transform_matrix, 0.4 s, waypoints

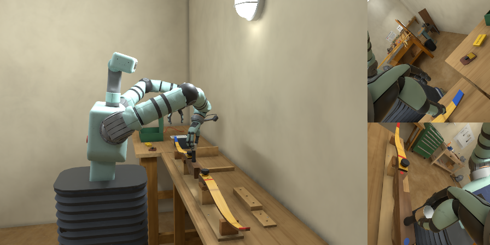R 413 -26 189, 0 0 -100, -71 -70 0, 22, tips 11 22 104, 19 56 105, 3 57 105. L 410 476 218, 1 0 -100, 100 -1 1, 58, tips 13 -4 105, 17 -74 105, 3 -75 106. Base. Camera 88 -1505 583, 18 97 -18, 98 -19 -1
right matrix: 0.703 -0.711 -0.001 0.413 -0.711 -0.703 -0.004 -0.026 0.003 0.004 -1.000 0.189; gripper: 0.022; thumb: 0.011 0.022 0.104; index: 0.019 0.056 0.105; middle: 0.003 0.057 0.105
left matrix: 0.014 1.000 0.010 0.410 1.000 -0.014 0.004 0.476 0.004 0.010 -1.000 0.218; gripper: 0.058; thumb: 0.013 -0.004 0.105; index: 0.017 -0.074 0.105; middle: 0.003 -0.075 0.106
base: 0.000 0.000 0.000

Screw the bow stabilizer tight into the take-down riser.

right matrix: 0.313 -0.950 -0.004 0.412 -0.950 -0.313 0.000 -0.027 -0.002 0.003 -1.000 0.190; gripper: 0.007; thumb: 0.017 0.042 0.098; index: 0.017 0.043 0.101; middle: 0.004 0.050 0.103
left matrix: 0.013 1.000 0.010 0.409 1.000 -0.013 0.004 0.476 0.004 0.010 -1.000 0.218
